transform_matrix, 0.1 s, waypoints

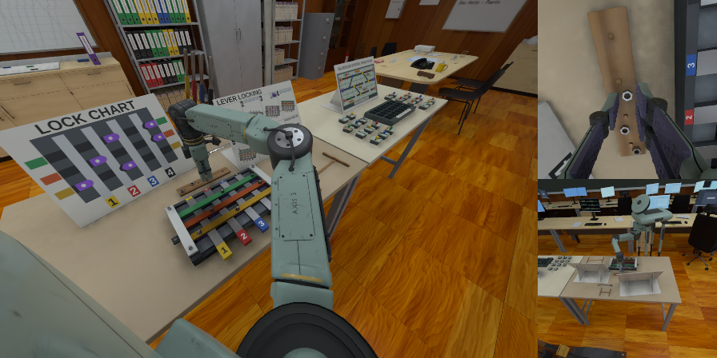R 596 498 42, 0 0 -100, -54 -84 0, 21. Base. Camera 230 37 514, 65 32 -68, 44 -90 0
matrix: 0.843 -0.538 0.003 0.596 -0.538 -0.843 -0.002 0.498 0.003 0.000 -1.000 0.042; gripper: 0.021
base: 0.000 0.000 0.000

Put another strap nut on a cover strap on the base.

matrix: 0.843 -0.538 0.003 0.595 -0.538 -0.843 0.000 0.499 0.002 -0.001 -1.000 0.027
